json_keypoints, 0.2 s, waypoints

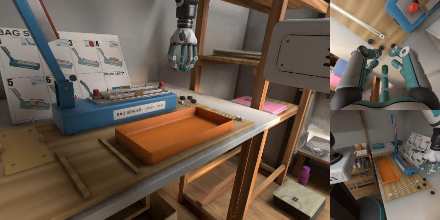R 638 -88 156, 0 0 -100, 98 -19 0, 35, tips 0 -26 147, 24 -8 147, 15 20 146, -15 20 147, -24 -8 147. Base. Camera 34 494 264, 72 -61 -33, -63 -78 6
{"arm": {"points": [638.4, -87.4, 276.4, 611.5, -82.5, 156.4, 665.3, -92.9, 156.4], "thumb": [0.0, -25.6, 146.7], "index": [24.2, -7.6, 146.5], "middle": [14.9, 20.5, 146.3], "ring": [-14.9, 20.4, 146.6], "little": [-24.3, -8.0, 146.5]}, "base": [0.0, 0.0, 0.000]}

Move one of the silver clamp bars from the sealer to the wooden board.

{"arm": {"points": [638.6, -87.5, 276.3, 605.5, -81.4, 156.3, 671.5, -94.0, 156.3], "thumb": [0.0, -35.6, 149.7], "index": [37.2, -12.6, 150.5], "middle": [20.9, 28.5, 149.4], "ring": [-20.9, 28.4, 149.6], "little": [-37.3, -12.0, 150.5]}, "base": [0.0, 0.2, 0.000]}
